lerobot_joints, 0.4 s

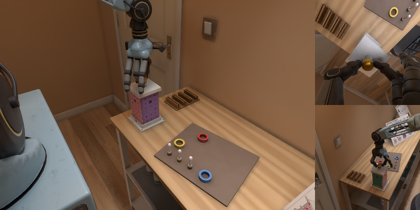R joints -82 61 -64 107 66 60 132, 568 397 1054, 0 1 -100, -81 -59 0, 30, tips 0 -27 176, 30 95 176, 0 26 178, -30 94 176. Torso joints 684. Base. Camera 158 -308 1474, 46 68 -57, 81 -58 -3
{"j1.pos": -81.9, "j2.pos": 61.0, "j3.pos": -64.0, "j4.pos": 106.7, "j5.pos": 66.2, "j6.pos": 59.6, "j7.pos": 132.3, "grip.pos": 20, "thumb_x.pos": 0.0, "thumb_y.pos": -27.0, "thumb_z.pos": 175.6, "index_x.pos": 30.3, "index_y.pos": 94.6, "index_z.pos": 176.2, "middle_x.pos": 0.0, "middle_y.pos": 26.2, "middle_z.pos": 177.9, "ring_x.pos": -30.3, "ring_y.pos": 94.3, "ring_z.pos": 176.1, "t1.pos": 683.9, "forward.pos": 0.0, "left.pos": 0.0, "turn_left.pos": 0.0}

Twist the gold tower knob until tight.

{"j1.pos": -81.9, "j2.pos": 61.0, "j3.pos": -64.0, "j4.pos": 106.7, "j5.pos": 66.1, "j6.pos": 59.5, "j7.pos": 132.1, "grip.pos": 26, "thumb_x.pos": 0.0, "thumb_y.pos": -32.3, "thumb_z.pos": 175.6, "index_x.pos": 30.3, "index_y.pos": 96.6, "index_z.pos": 175.2, "middle_x.pos": 0.0, "middle_y.pos": 30.3, "middle_z.pos": 177.9, "ring_x.pos": -30.3, "ring_y.pos": 96.3, "ring_z.pos": 175.1, "t1.pos": 683.9, "forward.pos": 0.0, "left.pos": 0.0, "turn_left.pos": 0.0}
